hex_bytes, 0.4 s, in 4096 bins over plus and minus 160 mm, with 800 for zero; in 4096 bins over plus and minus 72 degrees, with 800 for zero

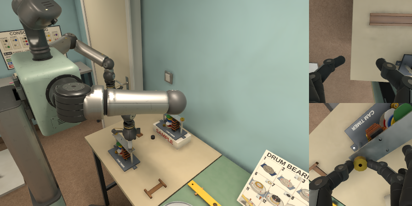R -133 791 800, -1 100 0, -9 0 100, 21, tips 0 -20 145, 23 78 145, 0 18 146, -23 78 145. L -295 752 1174, 1 100 0, 64 0 -77, 55, tips 0 37 144, 23 -103 129, 0 -35 146, -23 -101 131. Base. Camera 939, 0 53 85, 100 0 0

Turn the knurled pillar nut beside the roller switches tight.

7F87FB8097FF802B81F368008008008008008008008008008008008008008008008008008008FD800800800800800800800800800800800800800800800
